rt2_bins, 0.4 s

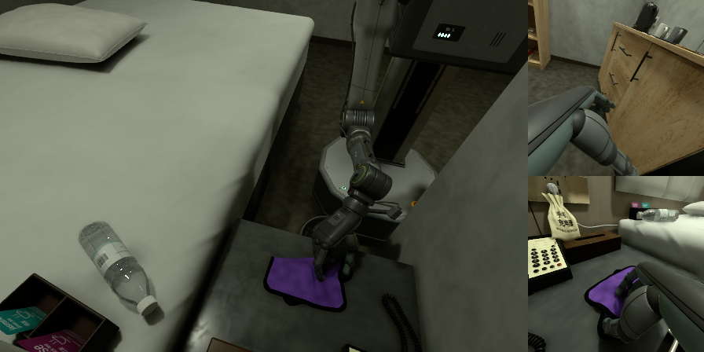R 719 -212 19, 47 26 -85, 55 -84 5, 31, tips 19 23 148, 18 93 148, 8 51 88, -12 48 78, -26 47 68. L 471 460 116, 81 -7 -59, -1 -100 10, 114, tips 18 13 147, 25 -124 148, 5 -124 149, -15 -125 145, -33 -123 122. Camera 1041 -340 670, -66 -15 -74, -27 96 5

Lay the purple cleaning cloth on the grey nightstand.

0 130 127 141 128 130 130 228 129 146 126 130 115 128 128 128 125 128 127 125 128 128 126 128 128 128 128 128 128 0 128 128 128 128 128 128 128 128 128 128 128 128 128 128 128
